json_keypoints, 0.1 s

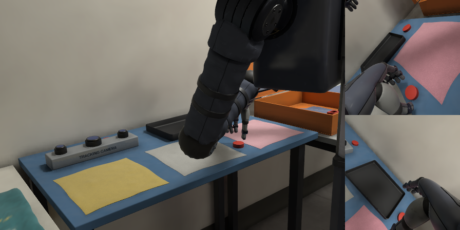R 458 -311 243, 0 0 -100, 100 0 0, 96, tips 15 -12 123, 21 106 124, 4 106 125, -13 107 122, -28 104 102. L 307 -163 53, 1 0 -100, -82 58 -1, 57, tips 15 -11 124, 21 -83 126, 4 -83 125, -12 -84 122, -27 -86 109. Base. Camera -254 855 441, 62 -74 -26, -77 -63 -6
{"right": {"points": [458.4, -310.6, 362.6, 400.4, -310.6, 242.6, 516.4, -310.6, 242.6], "thumb": [14.9, -12.0, 123.1], "index": [21.1, 105.6, 124.2], "middle": [3.9, 106.2, 125.3], "ring": [-12.6, 106.7, 121.6], "little": [-28.2, 104.4, 102.2]}, "left": {"points": [306.3, -162.9, 173.0, 275.7, -140.9, 52.7, 338.6, -185.1, 53.3], "thumb": [14.8, -10.8, 124.3], "index": [21.0, -82.7, 125.5], "middle": [4.1, -82.5, 125.2], "ring": [-12.4, -83.5, 121.6], "little": [-27.4, -85.6, 109.3]}, "base": [0.0, 0.0, 0.000]}

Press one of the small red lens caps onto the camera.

{"right": {"points": [458.5, -310.7, 362.5, 400.5, -310.8, 242.5, 516.5, -310.7, 242.5]}, "left": {"points": [308.3, -163.0, 153.9, 276.5, -141.0, 33.9, 339.7, -185.4, 33.9], "thumb": [14.6, -10.4, 124.3], "index": [21.0, -82.9, 125.5], "middle": [4.1, -82.6, 125.2], "ring": [-12.5, -83.4, 121.6]}}
